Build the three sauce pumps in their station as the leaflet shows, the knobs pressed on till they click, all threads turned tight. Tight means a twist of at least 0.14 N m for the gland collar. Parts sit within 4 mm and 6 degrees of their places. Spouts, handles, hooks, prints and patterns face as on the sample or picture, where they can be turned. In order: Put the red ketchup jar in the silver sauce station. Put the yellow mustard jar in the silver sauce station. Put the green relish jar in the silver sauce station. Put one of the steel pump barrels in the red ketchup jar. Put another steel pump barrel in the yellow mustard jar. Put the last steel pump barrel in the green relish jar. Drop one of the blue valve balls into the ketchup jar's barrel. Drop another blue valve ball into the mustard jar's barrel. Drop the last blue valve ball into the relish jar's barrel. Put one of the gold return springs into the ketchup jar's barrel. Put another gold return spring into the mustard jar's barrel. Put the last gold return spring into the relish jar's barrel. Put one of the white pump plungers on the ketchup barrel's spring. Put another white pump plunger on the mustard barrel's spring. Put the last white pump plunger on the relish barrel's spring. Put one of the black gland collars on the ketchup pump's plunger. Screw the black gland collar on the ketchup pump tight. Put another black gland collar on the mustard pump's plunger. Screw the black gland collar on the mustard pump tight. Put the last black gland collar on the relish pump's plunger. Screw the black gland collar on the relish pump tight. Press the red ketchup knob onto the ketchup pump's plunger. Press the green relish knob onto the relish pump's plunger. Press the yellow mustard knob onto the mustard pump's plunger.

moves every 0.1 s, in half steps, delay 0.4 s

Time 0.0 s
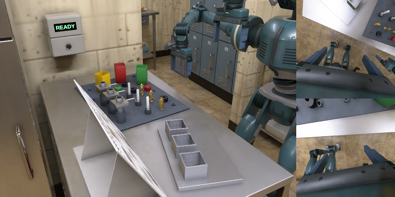C528 R541631571500600500442500581110e571569640 L574573490499600500442499582110e640532456

hold
R500498500
R500494500e500492500 L500502500e499496497
R500486500e500486500 Le500490494
R500478500e500478500 Le499484491
R500474500e500474500 Le499480491
R500468500e500468500 Le500476489
R500464500e500464500 Le498472489
R500462500e500460500 Le496470488
R500460500e500458500 L500502500e496470488
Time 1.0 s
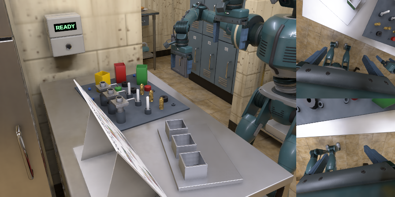C528 R541628571500600500442500581110e571566640 L574573490499600500443499582110e640530455

R500460500e500458500 Le496470488
R500460500e500458500 Le495470490
R500460500e500460500 Le497472492
R500464500e500464500 L500500500e497474492
R500466500e500468500 L502498501e497476492
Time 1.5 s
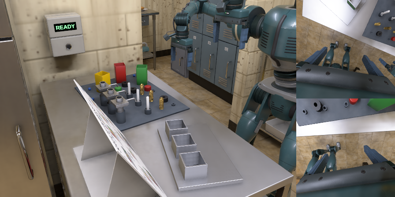C528 R541618571500600500442500581110e571556640 L574573490499600500442499582110e639523452

R500472500e500472500 Le496480494
R500478500e500478500 Le497484497
R500486500e500484500
R500492500e500492500
Re500496500
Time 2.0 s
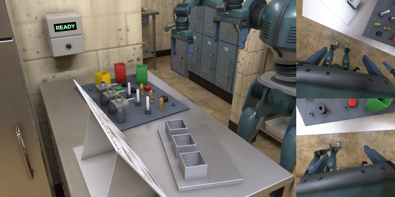C528 R541608571500600500442500581110e571546640 L574573490499600500442499582110e638515450

hold
hold
hold
B501499498
B504496490
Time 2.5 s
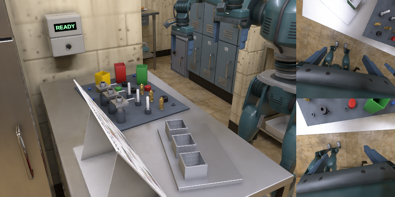C528 R541604571500600500442500581110e571543640 L574573490499600500442499582110e637513449

B507491479
B511485468
B515480458
B518476449
B520473440
R500500502 B522469433
B524466427
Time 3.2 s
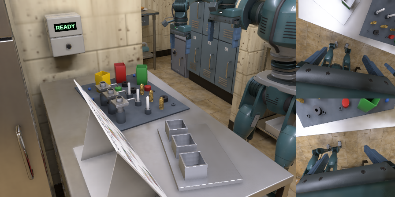C528 R539604579500600500446500584110e572542646 L567573496499600501447499585110e628513452

B525464424
B526463421
B527463420
B526463420
B525464422
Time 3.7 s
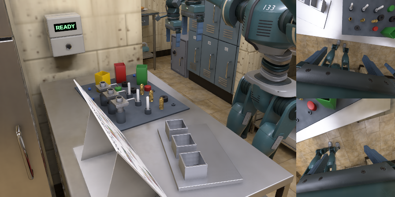C528 R533604614500600500467500594110e581543672 L542573526499600501468499595110e591513469

B524466426
L502498500 B523468431
B521471437
B519475445
B516479454
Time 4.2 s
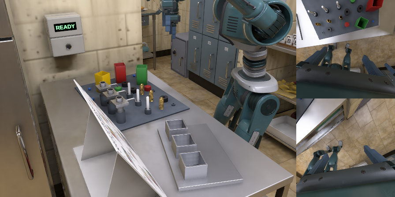C528 R537604658500600499496501600110e600543700 L520573572500600501497499600110e551513504

B513483464
B509488474
B505494485
hold
hold
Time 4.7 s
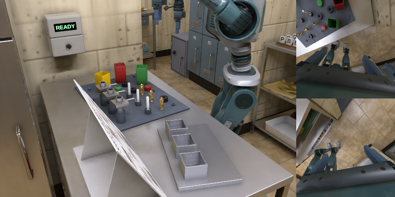C528 R549604690500600499518501598110e619543717 L513573610500600500519500598110e528513536

hold
hold
hold
E505500
E524502
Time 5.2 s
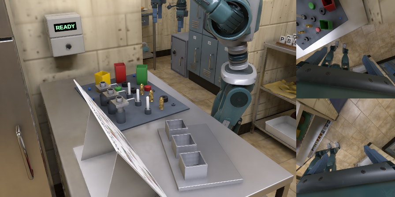C528 R553604697500600500523500597110e624543720 L513573619500600501524499597110e524513544

E554505
E588508
E617510
E636512
E641512
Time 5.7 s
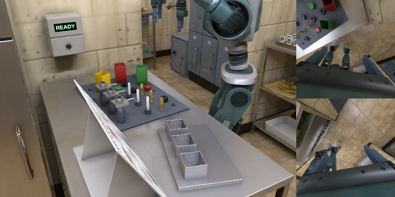C528 R553604697500600500523500597110e624543720 L513573619500600501524499597110e524513544

E632512
E609509
E575506
hold
hold
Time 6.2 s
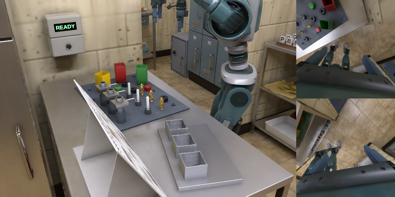C528 R553604697500600500523500597110e624543720 L513573619500600501524499597110e524513544

hold
hold
hold
hold
hold
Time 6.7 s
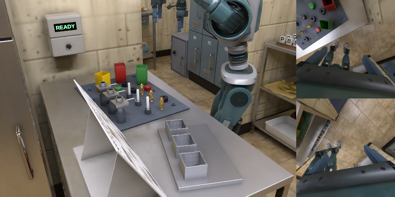C528 R553604697500600500523500597110e624543720 L513573619500600501524499597110e524513544

L500522500500496500468
L498548499500492500500
L485574494500488500500
L469588486500484500500e479532497
L450586478500480500500e479534492
L435576469500476500500e478536487
L422562463500474500500e477538484
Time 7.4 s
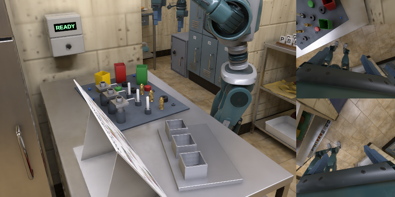C528 R553604697500600500523500597110e624543720 L512577619500600501521499598096e522514544

L414552461500474500500e479536485
L411546462500476500500e482536487
L411542462500476500500
L409542461500474500500
L410542459500476500500
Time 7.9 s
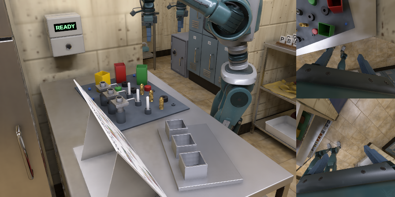C528 R553604697500600500523500597110e624543720 L498598612500600500502500600078e516524542

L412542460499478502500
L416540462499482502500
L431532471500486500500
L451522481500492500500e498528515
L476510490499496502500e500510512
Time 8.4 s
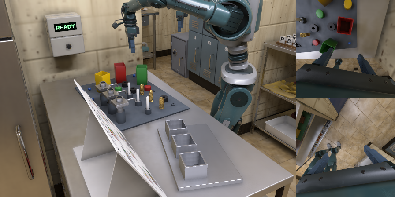C528 R553604697500600500523500597110e624543720 L474610602501600501479500598078e512536540

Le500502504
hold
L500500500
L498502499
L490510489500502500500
